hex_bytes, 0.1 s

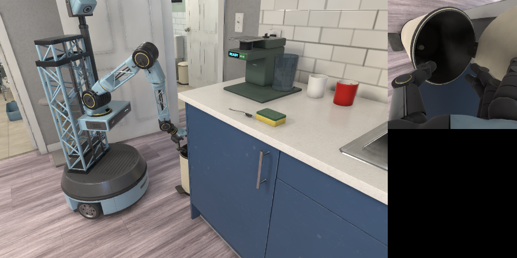R -62 907 1559, 53 79 30, 69 -61 38, 82, tips 0 -51 177, 30 125 156, 0 55 181, -30 44 178. Camera 1319, -1 45 89, 100 3 0

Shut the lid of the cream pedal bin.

7EA78079C8377F37F77038008008008008127F180080080080080E7F4
